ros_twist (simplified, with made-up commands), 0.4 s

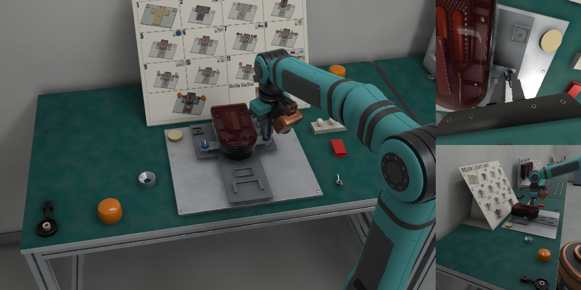R 583 88 73, 0 0 -100, 37 -93 0, 13. Base. Camera -447 483 1035, 71 -17 -68, -23 -97 1

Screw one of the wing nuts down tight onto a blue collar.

twist: {linear: {x: 0.000, y: -0.001, z: 0.017}, angular: {x: 0.00, y: 0.01, z: 0.11}}
gripper: {position: 0.024}
cmd_vel: {linear: {x: 0.000, y: 0.000}, angular: {z: 0.000}}
